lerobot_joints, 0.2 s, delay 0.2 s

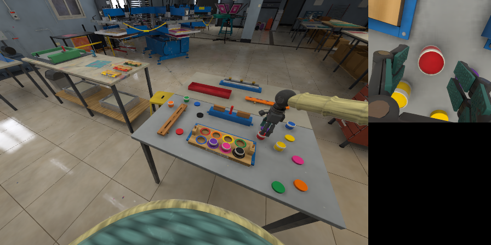R joints 109 50 57 94 102 71 -40, 795 -344 92, 0 1 -100, 98 -20 0, 72. Torso joints 686. Base. Head 14 43. Camera 131 18 679, 70 18 -69, 24 -97 0
{"j1.pos": 108.8, "j2.pos": 50.2, "j3.pos": 57.3, "j4.pos": 94.0, "j5.pos": 101.6, "j6.pos": 71.0, "j7.pos": -40.1, "grip.pos": 64, "t1.pos": 686.0, "forward.pos": 0.0, "left.pos": 0.0, "turn_left.pos": 0.0, "pan.pos": 14.0, "tilt.pos": 43.4}

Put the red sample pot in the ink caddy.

{"j1.pos": 108.6, "j2.pos": 50.3, "j3.pos": 57.0, "j4.pos": 93.5, "j5.pos": 101.2, "j6.pos": 70.8, "j7.pos": -40.6, "grip.pos": 64, "t1.pos": 686.0, "forward.pos": 0.2, "left.pos": 0.0, "turn_left.pos": 0.0, "pan.pos": 14.0, "tilt.pos": 43.4}
